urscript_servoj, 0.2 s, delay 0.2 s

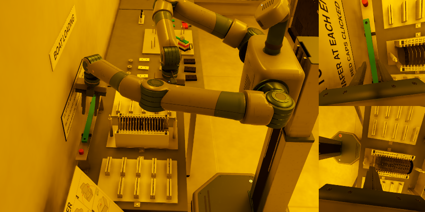R joints 111 17 -103 121 103 -75 10, 449 -5 190, 1 -1 -100, 100 0 1, 0. L joints 95 2 -101 50 94 -79 -41, 797 -1 147, 16 0 -99, -99 -1 -16, 42. Torso joints 683. Base. Camera 476 1219 1191, 1 -77 -63, -100 -2 2
servoj([1.9294, 0.2881, -1.7921, 2.1068, 1.7988, -1.3136, 0.1813]) # right
rq_move(255) # right
servoj([1.6664, 0.0332, -1.7591, 0.8691, 1.6424, -1.3821, -0.7228]) # left
rq_move(171) # left
set_torso([0.683])
set_base([0.000, 0.000, 0.0000])

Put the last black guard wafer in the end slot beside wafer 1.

servoj([1.8932, 0.2732, -1.8192, 2.1150, 1.7371, -1.2847, 0.2113]) # right
set_base([0.000, 0.000, -0.0002])
